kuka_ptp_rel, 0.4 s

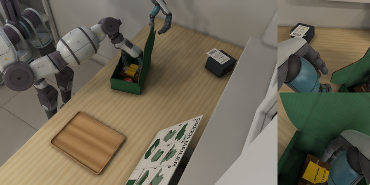R joints 36 17 -57 103 1 -85 61, 591 68 68, 1 0 -100, 100 -3 1, 55, tips 21 20 153, 30 96 154, 5 96 154. L joints 26 48 -22 105 61 -60 41, 643 262 184, -10 -55 -83, -99 -5 15, 24, tips 22 -36 153, 29 -80 155, 6 -81 154. Torso joints 565. Base. Camera 945 -738 928, -23 59 -78, 92 39 2

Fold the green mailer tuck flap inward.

R: PTP_REL {A1 5.68, A2 -0.07, A3 3.50, A4 6.11, A5 8.09, A6 -9.46, A7 -5.18}
R: GRIP(41.9)
R: SET_thumb({thumb_x 0.1, thumb_y 2.3, thumb_z 0.1})
R: SET_index({index_x -0.1, index_y -5.0, index_z 0.4})
R: SET_middle({middle_x 0.0, middle_y -5.7, middle_z 0.0})
L: GRIP(24.9)
